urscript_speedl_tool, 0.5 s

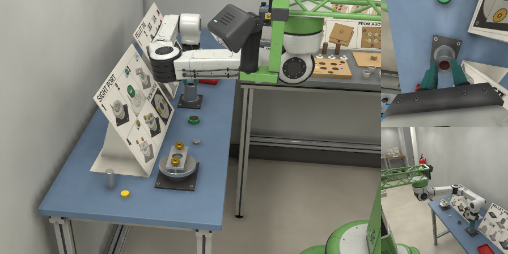R 3 790 1633, 0 100 0, -97 0 -26, 34. Base. Camera 886, 0 52 85, 100 0 0

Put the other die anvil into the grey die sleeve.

speedl(in_tool([0.175, 0.034, -0.017, 0.00, 0.01, 0.07]), a=5)
rq_move(124)
set_base([0.000, 0.000, 0.000])
